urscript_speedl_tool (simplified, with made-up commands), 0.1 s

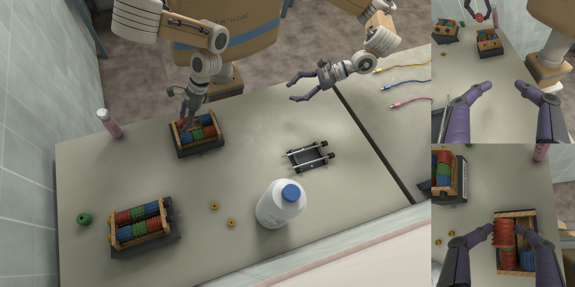R -111 720 436, -36 89 -27, -21 20 96, 34, tips 0 -25 146, 0 26 146. L 278 722 575, -84 54 -6, -7 0 100, 40, tips 0 29 146, 0 -28 147. Base. Camera 882, 0 90 45, 100 0 0

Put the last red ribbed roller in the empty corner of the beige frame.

right: speedl(in_tool([-0.018, 0.134, 0.064, -0.05, 0.69, -0.31]), a=5)
right: rq_move(216)
right: set_thumb([0.000, 0.000, 0.000])
right: set_index([0.000, 0.000, 0.000])
left: speedl(in_tool([0.000, 0.000, 0.000, 0.00, 0.00, 0.00]), a=5)
left: rq_move(173)
left: set_thumb([0.000, 0.000, 0.000])
left: set_index([0.000, 0.000, 0.000])
set_base([0.000, 0.000, 0.00])
